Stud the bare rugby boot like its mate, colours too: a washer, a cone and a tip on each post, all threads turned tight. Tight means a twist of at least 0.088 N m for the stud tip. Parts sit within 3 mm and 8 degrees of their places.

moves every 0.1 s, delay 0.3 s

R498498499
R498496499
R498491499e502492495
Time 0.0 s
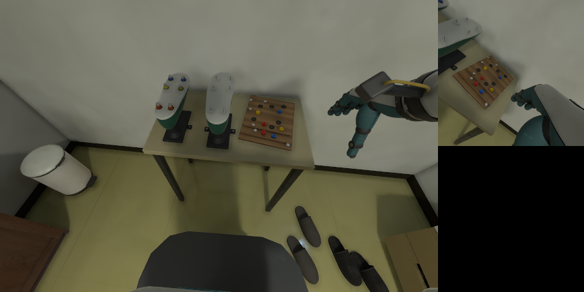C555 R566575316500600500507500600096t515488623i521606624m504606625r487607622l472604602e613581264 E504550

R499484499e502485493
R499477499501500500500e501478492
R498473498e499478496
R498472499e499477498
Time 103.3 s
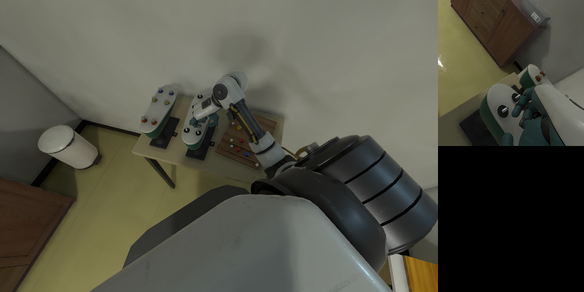C562 R492649355500600500400500492015t518526607i517568608m507543574r490540566l479540560e558621297 E467561

R529540531500504500500
R529539532500504500500
R529539532501503499500
R528539531501503499500
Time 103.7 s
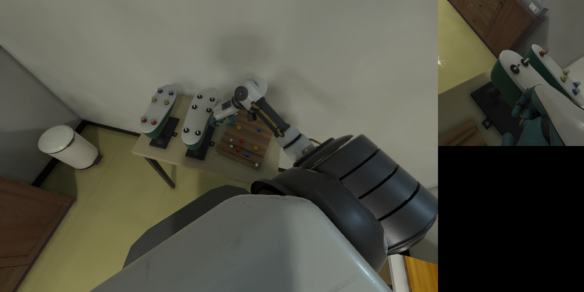C562 R505661365500600499400500495015t518526607i517568608m507543574r490540566l479539560e567616300 E467561

R526538529501503500500
R524536527501503500500
R519533520501503500500
R513528512
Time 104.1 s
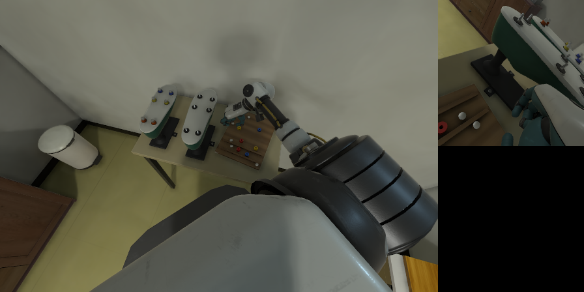C562 R517678377500600499400500500015t518526607i517568608m507543574r490540566l479539560e561614307 E467561

R507516505500501499500
R502505501
hold
hold
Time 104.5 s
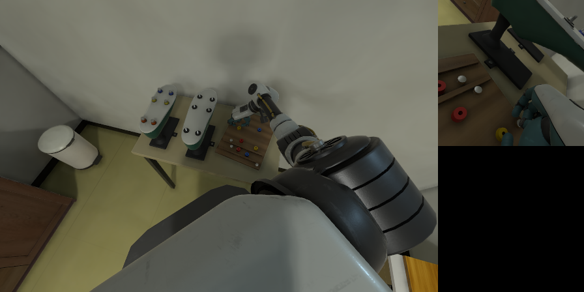C562 R524691385499600500400499503015t518526607i517568608m507543574r490540566l479539560e553612314 E467561

hold
hold
R500502499
R499506498
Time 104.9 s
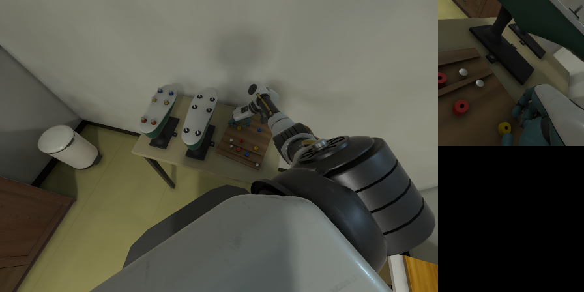C562 R524691385500600500400500503015t518526607i517568608m507543574r490540566l479539560e552612315 E467561

R499507498
R500505499
R500503499
R499502499
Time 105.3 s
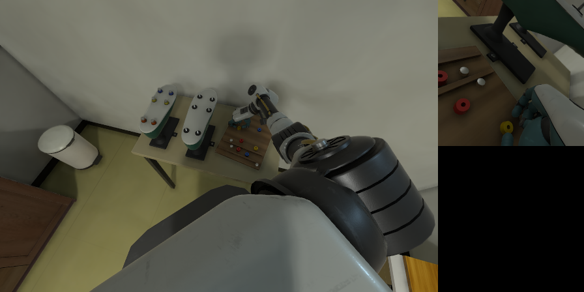C562 R524694385500600499400500503015t518526607i517568608m507543574r490540566l479539560e551612316 E467561

hold
hold
hold
hold
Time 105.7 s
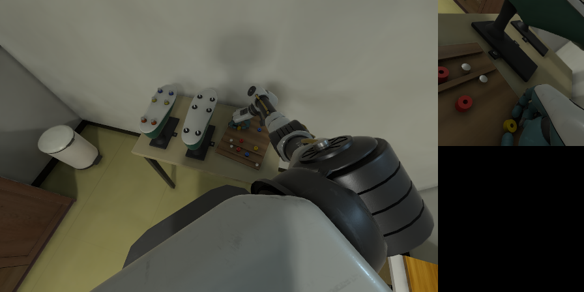C562 R524695385500600500400500503015t518526607i517568608m507543574r490540566l479539560e549611317 E467561

hold
R500498498
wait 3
Rt500505500i501495500
hold
Ri501495500
Ri500495500
Rt500501500i500495500
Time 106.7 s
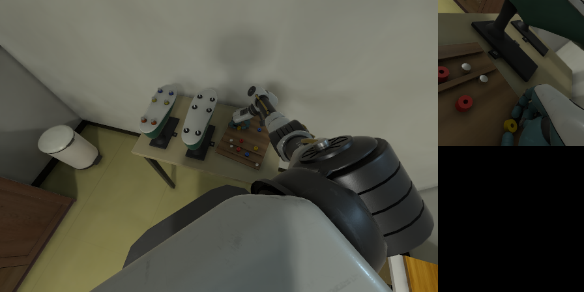C562 R524695385500600499400500503008t518530607i518563608m507543574r490540566l479539560e549611317 E467561

Rt500498499i500499499
Rt500502498i500498498m500500499r500500498l500500499
Rt500505497i501497497m500500497r500500497l500500497
Rr500500497l501500497
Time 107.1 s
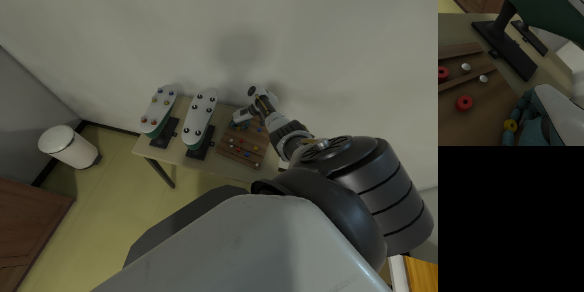C562 R525695385500600499400500503008t518529606i518561607m507543574r490540566l479539560e549611317 E467561

Rt500505498i501493498m500500497r500500497
Rm500500497r500500497l501501498
Rm500500497r500500497l500500498
Rm500500497r500500497l500500498
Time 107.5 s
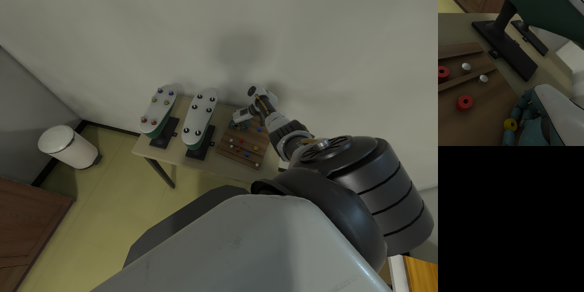C562 R524695385500600500400500503006t518531606i518562608m507543570r490540562l479539557e549611317 E467561

R500497498i501494497m500500497r500500497l500500498
R500491498t500502499i501496498m500500497l500501498
R498483498t500501499m500501498r499501499
R494471499m500501500r499502500
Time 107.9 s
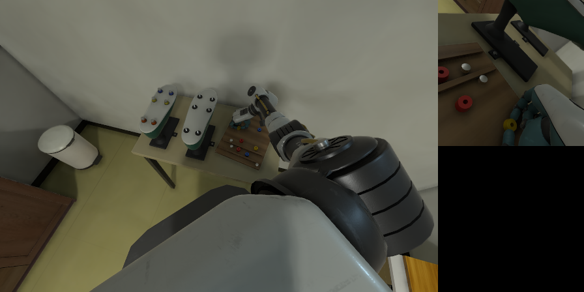C562 R525695385500600499400500503006t518531607i518561608m507544567r491540559l479540554e549611317 E467561

R490461497
R484453496l500500501
R479450495t500502498
R476448496t500503498i500495498m500500499r500501499l500501500
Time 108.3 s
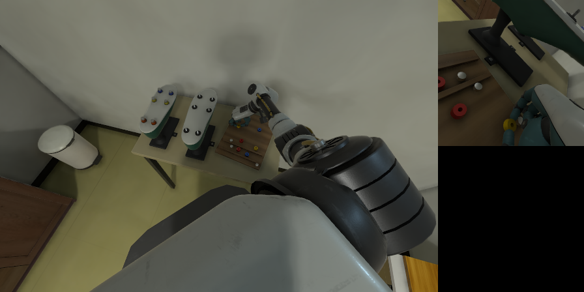C562 R522685385500600500400500503007t518531607i518561608m507544566r490541558l479541553e556613312 E467561

R476448496i501495497l500501499
R475448496t500504498i501494497m500500498r500501498l500501498
R474449496t500505498i501493497
R471450496m500500498r500501498
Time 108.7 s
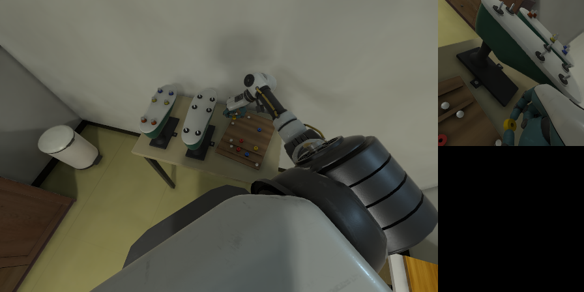C562 R513663383500600500400500503007t518531607i518561608m507545565r490542558l478542553e561612310 E467561

R468455495
R460466494t501505497
R457479493500500500500
R462493494
